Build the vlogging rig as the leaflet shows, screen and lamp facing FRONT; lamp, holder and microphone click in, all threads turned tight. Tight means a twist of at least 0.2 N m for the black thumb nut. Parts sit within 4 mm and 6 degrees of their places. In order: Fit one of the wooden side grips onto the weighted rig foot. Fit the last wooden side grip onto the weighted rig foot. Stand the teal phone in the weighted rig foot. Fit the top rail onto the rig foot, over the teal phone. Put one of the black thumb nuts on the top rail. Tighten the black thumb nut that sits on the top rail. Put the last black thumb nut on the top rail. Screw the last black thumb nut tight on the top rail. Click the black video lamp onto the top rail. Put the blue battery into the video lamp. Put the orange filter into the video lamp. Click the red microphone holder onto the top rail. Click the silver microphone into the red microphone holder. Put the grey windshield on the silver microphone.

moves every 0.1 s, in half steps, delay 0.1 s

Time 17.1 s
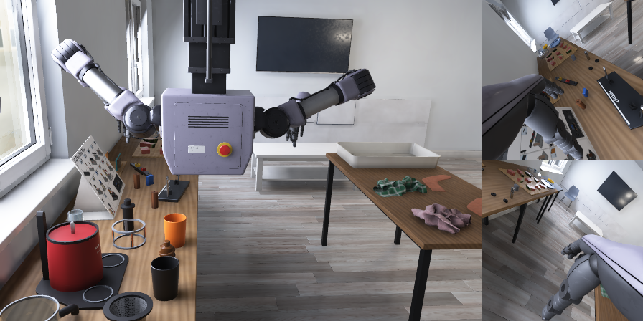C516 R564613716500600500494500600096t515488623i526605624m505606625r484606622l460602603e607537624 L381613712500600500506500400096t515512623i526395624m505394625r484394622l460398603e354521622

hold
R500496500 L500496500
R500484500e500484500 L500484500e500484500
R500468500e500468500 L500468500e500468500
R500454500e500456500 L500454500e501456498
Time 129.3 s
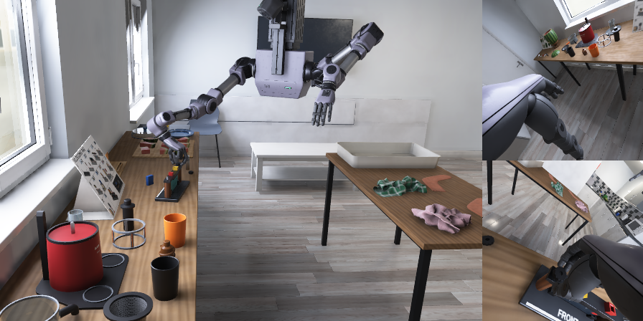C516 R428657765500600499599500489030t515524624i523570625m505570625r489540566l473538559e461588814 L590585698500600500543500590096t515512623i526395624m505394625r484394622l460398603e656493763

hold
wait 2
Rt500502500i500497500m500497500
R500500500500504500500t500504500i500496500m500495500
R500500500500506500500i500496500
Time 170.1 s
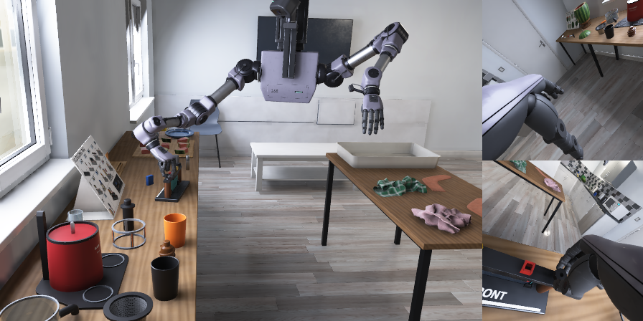C516 R422655711501600501593499464018t515529624i522562626m505561625r488543556l472540551e452595774 L630585664500600500518500598096t515512623i526395624m505394625r484394622l460398603e678493744

R500506500498500499500t504522493i499484494m500492496
R500506500t503520494i499485495m500492497
R497504501t503519494m500493497
R497504501500504500500i499486495m500494497
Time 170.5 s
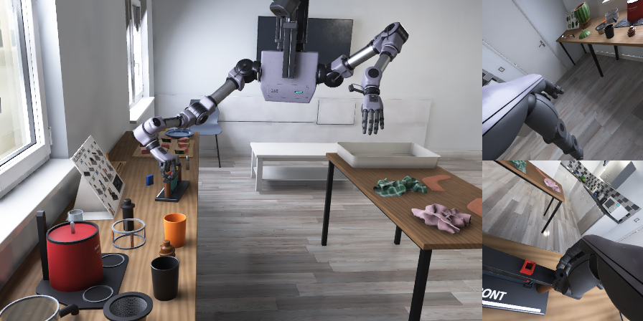C516 R423656711502600500593498464018t515529624i522562626m505561625r488543556l472540551e452595774 L630585664500600500518500598096t515512623i526395624m505394625r484394622l460398603e678493744

R497504501500516500500t502518495
R496504500500552500500t502517495
R496504500500592500500m500494498
R499504502499610502500t501516495i499486495
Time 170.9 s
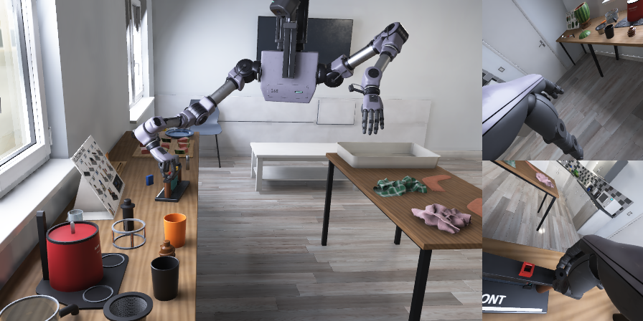C516 R422656711502600500582499442018t516529624i522563626m505561625r488543556l472540551e449598788 L631585664500600500518500598096t515512623i526395624m505394625r484394622l460398603e678493744

R499504502499612502500
R499504502498610499500
R499502502496606500500
R500504500497604501500
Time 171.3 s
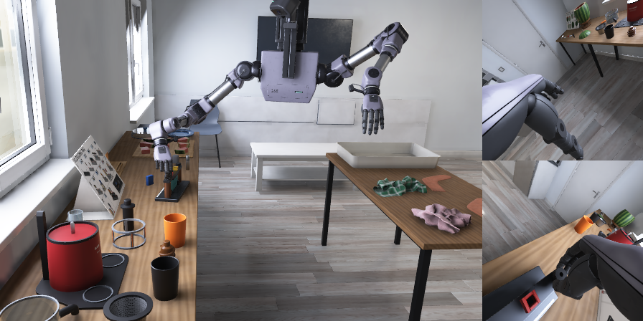C516 R422656711501600499516499401018t516529624i522563626m505561625r488543556l472540551e449602810 L631585664500600500518500598096t515512623i526395624m505394625r484394622l460398603e678493744

R500504500499606502500
R497502501499612502500
R497504501499618502500
R497504501499622502500
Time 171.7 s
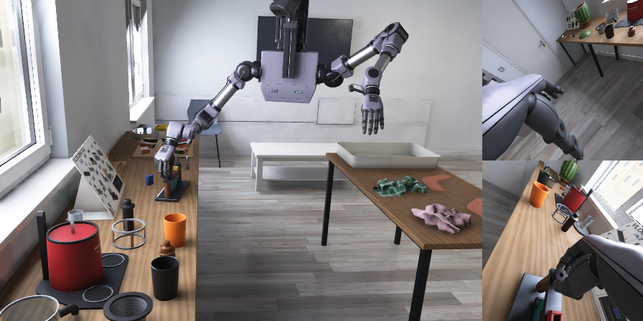C516 R422656711500600498452499412018t515528624i522562625m505561625r488543556l472540551e460611811 L630585664500600500518500598096t515512623i526395624m505394625r484394622l460398603e678493744

R497502501501622503500m500496498
R499502502502622501500
R499502502502624501500
R499502502504622502500
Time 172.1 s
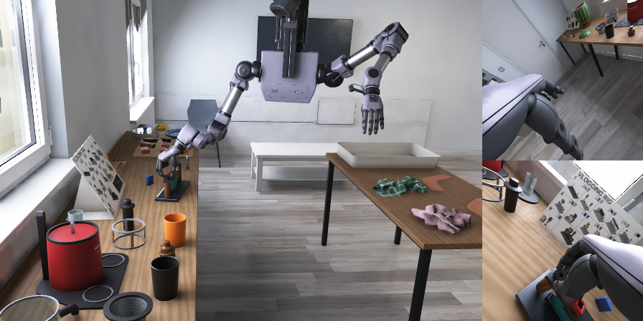C516 R422656711499600498400499491018t514528624i522561625m505561624r488543556l472540551e480620786 L631585664500600500518500598096t515512623i526395624m505394625r484394622l460398603e678493744

R499502502504624502500t503518495i499489496m500497499
R499502502502624501500
R499502502502624501500t504518495
R499502502502612501500m500496499
